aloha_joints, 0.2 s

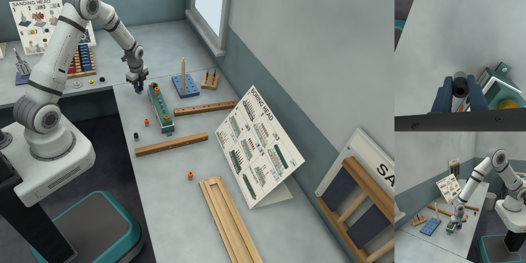R joints -14 42 107 0 31 96, 563 130 72, 0 0 -100, 99 14 0, 20. Torso joints 552. Base. Camera -95 -858 1019, 51 45 -73, 69 -72 4
[-0.252, 0.736, 1.866, 0.000, 0.540, 1.684, 0.18, 0.552, 0.000, 0.000, 0.000]

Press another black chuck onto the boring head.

[-0.196, 0.636, 1.933, 0.000, 0.573, 1.795, 0.00, 0.552, 0.000, 0.000, 0.000]
